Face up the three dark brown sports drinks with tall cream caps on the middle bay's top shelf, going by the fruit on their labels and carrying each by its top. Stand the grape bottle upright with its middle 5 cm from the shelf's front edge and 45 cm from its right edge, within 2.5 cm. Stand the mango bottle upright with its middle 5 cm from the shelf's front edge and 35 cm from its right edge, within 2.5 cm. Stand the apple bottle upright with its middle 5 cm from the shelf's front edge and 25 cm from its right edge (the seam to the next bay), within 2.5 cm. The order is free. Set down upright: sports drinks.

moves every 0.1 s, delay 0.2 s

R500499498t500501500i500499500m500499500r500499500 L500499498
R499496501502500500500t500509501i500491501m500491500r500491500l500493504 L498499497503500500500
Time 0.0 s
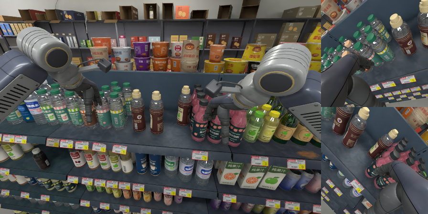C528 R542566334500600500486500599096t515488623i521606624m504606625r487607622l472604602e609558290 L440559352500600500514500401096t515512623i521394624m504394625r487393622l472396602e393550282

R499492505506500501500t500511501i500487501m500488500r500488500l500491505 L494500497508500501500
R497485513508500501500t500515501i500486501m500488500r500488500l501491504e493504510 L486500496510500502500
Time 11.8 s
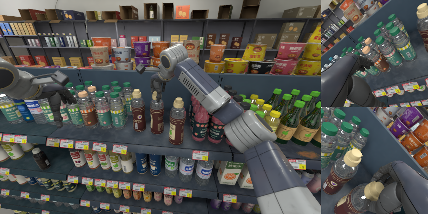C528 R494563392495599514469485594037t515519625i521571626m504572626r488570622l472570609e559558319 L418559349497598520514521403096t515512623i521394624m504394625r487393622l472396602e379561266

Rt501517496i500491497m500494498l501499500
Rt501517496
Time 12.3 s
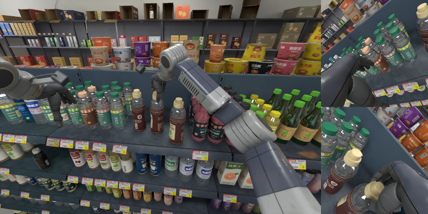C528 R494564392495599514469486594035t516521624i521570625m504572625r488566622l473568609e559558319 L418559349497598520514521403096t515512623i521394624m504394625r487393622l472396602e379561266

R501497498
R501493498
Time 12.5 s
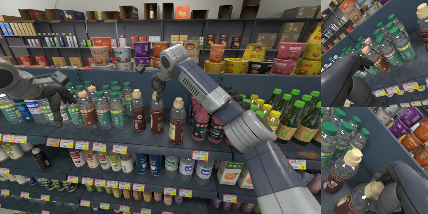C528 R494564392495599514469486594035t516521624i521570625m503571625r488564622l472567609e559558319 L418559349497598520514521403096t515512623i521394624m504394625r487393622l472396602e379561266

R501490495500500500500
R500487489t501520495i500488497m501493498
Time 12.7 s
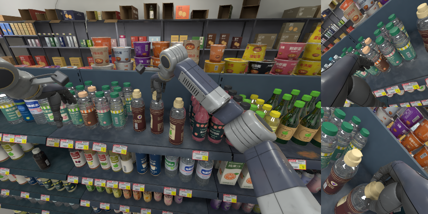C528 R494563392495599513469486594035t516521624i521570626m503571625r488564622l472566609e558558319 L418559349497598521514521403096t515512623i521394624m504394625r487393622l472396602e379561266

R499488482t501522495i500487497m501492498e503491499
R499490475500500499500t501525493i500486496
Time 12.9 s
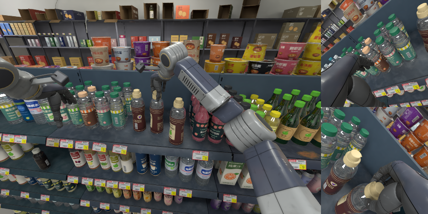C528 R494562390495599513469486594035t515521624i521570626m503571625r488564622l472566609e558557319 L418559349497598520514521403096t515512623i521394624m504394625r487393622l472396602e379560266

R499493473
R499496475m500491497
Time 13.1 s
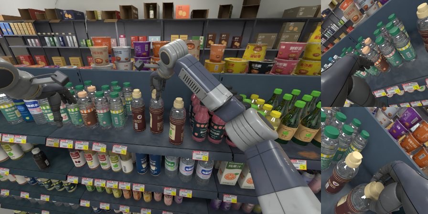C528 R494560388495599513469486594035t515521624i521570626m504571625r488564622l472566609e559556318 L418559349497598520514521403096t515512623i521394624m504394625r487393622l472396602e379560265

R499500479t502524493
R499504484499500499500
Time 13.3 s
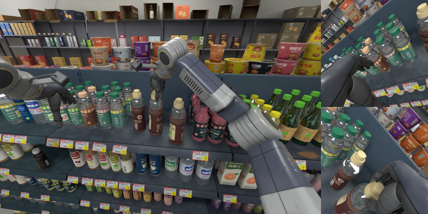C528 R493559381496599513469486594034t515522624i522570626m504572626r488564622l472566609e562556319 L418559349497598521514521403096t515512623i521394624m504394625r487393622l472396602e379561266

R500506490
R500507494
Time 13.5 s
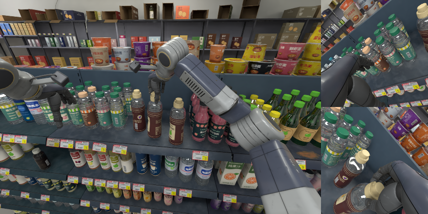C528 R493560377496599513469486594034t515522624i522570626m504572626r488564622l472566609e562557319 L418559349497598521514521403096t515512623i521394624m504394625r487393622l472396602e379561266

R501506496
R501505497
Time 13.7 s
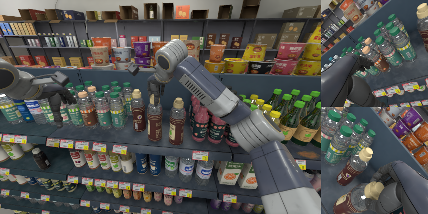C528 R492562376497599513469487594034t515522624i522570626m503572626r488564622l472566609e563558318 L418559349497598520514521403096t515512623i521394624m504394625r487393622l472396602e379561266

R501503498
hold
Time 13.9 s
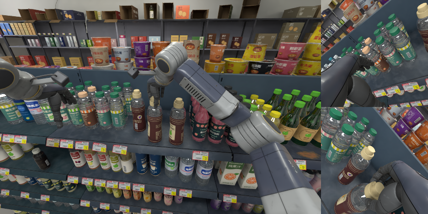C528 R492564375497599513469487594034t515522624i522570626m503572626r488564622l472566609e563559318 L418559349497598520514521403096t515512623i521394624m504394625r487393622l472396602e379561266

hold
hold
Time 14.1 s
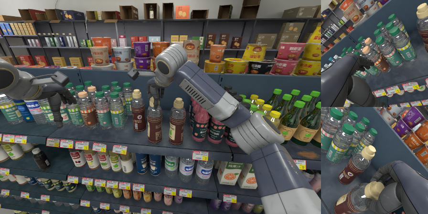C528 R492564376497599513469487594034t515522624i522570625m503572625r488564622l472566609e563559319 L418559349497598521514521403096t515512623i521394624m504394625r487393622l472396602e379561266

hold
Rt501512498i499493499m500495499
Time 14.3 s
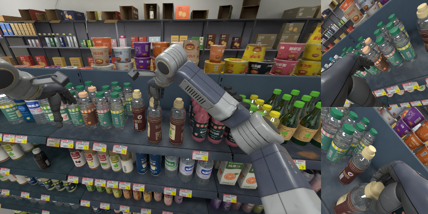C528 R492564376497599513469487594034t515522624i522570625m503571625r488564622l472566609e563559319 L418559349497598521514521403096t515512623i521394624m504394625r487393622l472396602e379561267

Rt500501500i500501500m500500501
R502500499t500499500i500502500m500502500r500502500l500502500
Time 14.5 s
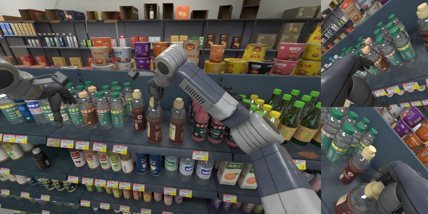C528 R492564376497599513469487594034t515522624i522570625m503571625r488564622l472566609e563559319 L418559349497598521514521403096t515512623i521394624m504394625r487393622l472396602e379561266

R502499499t500498500i500503500m500503500r500503500l500503500
R502499499t500497500i500503500m500504500r500505500l500505500
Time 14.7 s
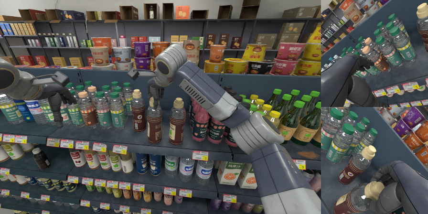C528 R492564376497599513469487594036t516520624i522571626m503572626r488564622l472566609e563559319 L418559349497598521514521403096t515512623i521394624m504394625r487393622l472396602e379561267

R502496499t499493500i500508500m500507500r500511500l500512500
R502487499t499484500i500514500m500514500r500521500l500518500
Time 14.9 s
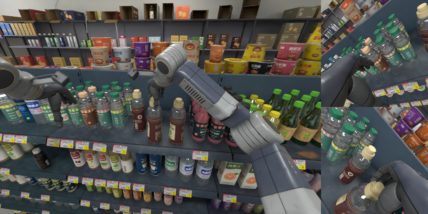C528 R492564376497599513469487594039t516519624i522573626m503574626r488566622l472568609e563559319 L418559349497598521514521403096t515512623i521394624m504394625r487393622l472396602e379561266

R501478498m501511500l501515500
R499472499t500492500i499508500
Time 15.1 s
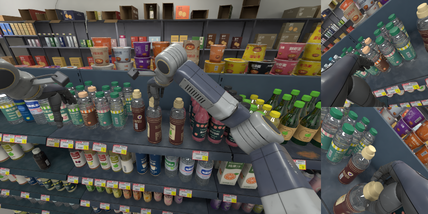C528 R492563376497599512469487594044t516516624i522575626m503577626r488570622l472572609e563559319 L418559349497598520514521403096t515512623i521394624m504394625r487393622l472396602e379561266

R496470503501500501500t500499500e486478498
R487477511502499501500t500502500l500502500e481482498
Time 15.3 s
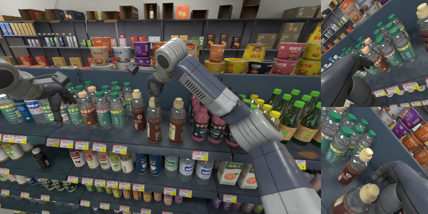C528 R492557376497599512469487594067t515505625i522586626m504587626r488586622l473587609e560554318 L418559349497598520514521403096t515512623i521394624m504394625r487393622l472396602e379561266

R480487518503497501500e475489500
R473495525504496502500l499502500e469494501
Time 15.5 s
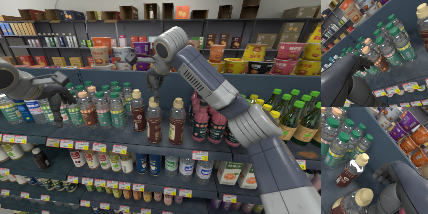C528 R491551377496599513469486594068t515505625i521588626m504587626r488588622l473588609e556549318 L418559349497598521514521403096t515512623i521394624m504394625r487393622l472396602e379561266

R469500530504496503500e466496499
R470502529504497502500
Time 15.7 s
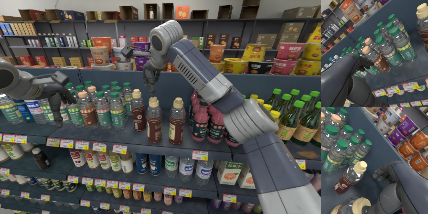C528 R485549383495599515466484593067t515506624i521588626m504587626r488588622l473589609e550548318 L418559349497598521514521403096t515512623i521394624m504394625r487393622l472396602e379561267

R473503525504497502500
R481503516504498502500
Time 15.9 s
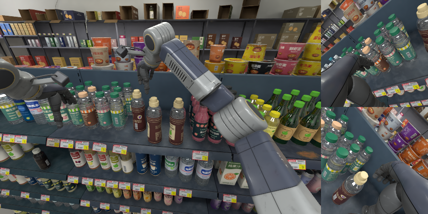C528 R480549388494598517464482592067t515506624i521588626m504587626r488588622l472589609e546547318 L418559349497598521514521403096t515512623i521394624m504394625r487393622l472396602e379561266

R490502509503499501500
R498500504
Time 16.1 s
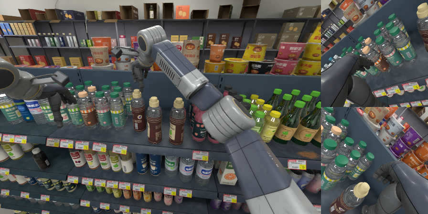C528 R472550395492598519462479590067t515506624i521588626m504587626r488588622l472589609e537546316 L418559349497598520514521403096t515512623i521394624m504394625r487393622l472396602e380561266

hold
hold
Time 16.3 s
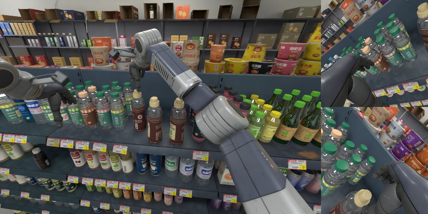C528 R470550397491598520462478590067t515506624i521588626m504587626r488588622l472589609e535546316 L418559349497598521514521403096t515512623i521394624m504394625r487393622l472396602e380561266

R502500498
R501500498
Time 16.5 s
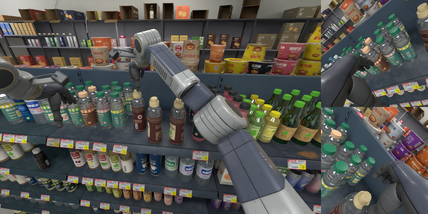C528 R470550397491597521462477590067t515506624i521588626m504587626r488588622l472589609e535546316 L418559349497598521514521403096t515512623i521394624m504394625r487393622l472396602e379561266

hold
hold
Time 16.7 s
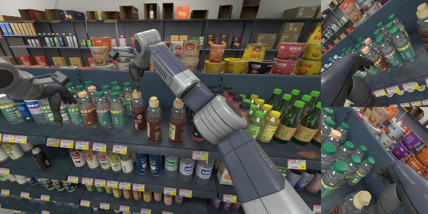C528 R470550397491597521462477590067t515506624i521588626m504587626r488588622l472589609e534546316 L418559349497598521514521403096t515512623i521394624m504394625r487393622l472396602e379561266

hold
R503500498
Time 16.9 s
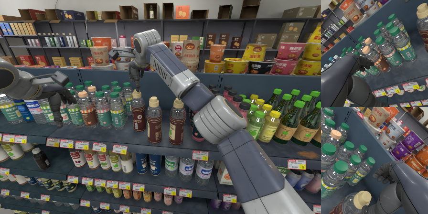C528 R470550397491597521462477590067t515506624i521588626m504587626r488588622l472589609e535546316 L418559349497598520514521403096t515512623i521394624m504394625r487393622l472396602e379561266

R503500498
hold
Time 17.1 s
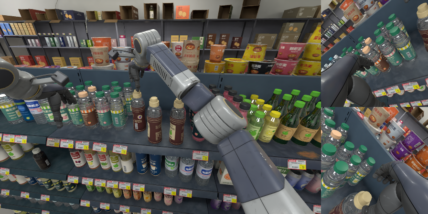C528 R470550397491597521462477590067t515506624i521588626m504587626r488588622l472589609e535546316 L418559349497598521514521403096t515512623i521394624m504394625r487393622l472396602e379561266

hold
R502509497t500504500i500497500m500496500r500496500l500498500
